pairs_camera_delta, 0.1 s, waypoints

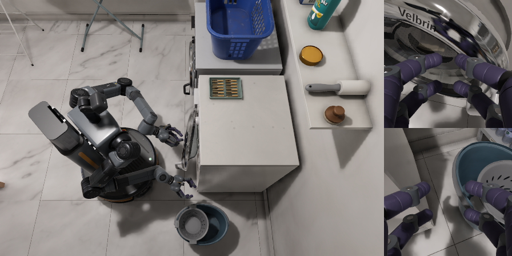R -9 437 1811, 72 49 49, -33 86 -38, 47, tips 22 -33 176, 22 33 176, -22 33 176, -22 -33 176. L -89 75 1762, 75 30 59, 17 78 -61, 16, tips 22 18 176, 22 -18 176, -22 -18 176, -22 18 176. Camera 2243, 1 -40 -91

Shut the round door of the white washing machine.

R: position x=+0 y=+0 z=+0 rotation rx=+0.1 ry=-0.1 rz=-0.2 grip=+1 thumb thumb_x=+0 thumb_y=+0 thumb_z=+0 index index_x=+0 index_y=-1 index_z=-1 middle middle_x=+0 middle_y=+1 middle_z=+0 ring ring_x=+0 ring_y=-1 ring_z=+0 | L: position x=+38 y=+11 z=-5 rotation rx=-0.4 ry=+0.1 rz=+0.3 grip=+1 thumb thumb_x=+0 thumb_y=+0 thumb_z=+0 index index_x=+0 index_y=+0 index_z=+1 middle middle_x=+0 middle_y=+0 middle_z=+0 ring ring_x=+0 ring_y=+0 ring_z=+0
